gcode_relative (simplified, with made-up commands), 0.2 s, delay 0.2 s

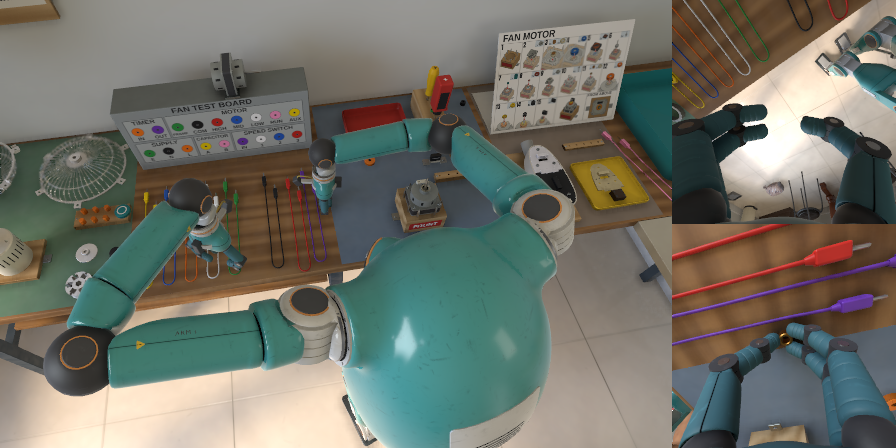R 473 38 17, 2 0 -100, 91 -41 2, 5, tips 0 -12 145, 12 11 147, -12 9 147. L 317 345 202, -1 0 -100, -76 -65 1, 32, tips 0 25 130, 12 -24 131, -12 -24 131. Base. Camera -188 284 1068, 48 -20 -85, -40 -92 -1

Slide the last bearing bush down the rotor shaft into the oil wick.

T1 G91 G1 X-2.3 Y-4.1 Z11.2 A0.0 B0.0 C0.0 S0.0
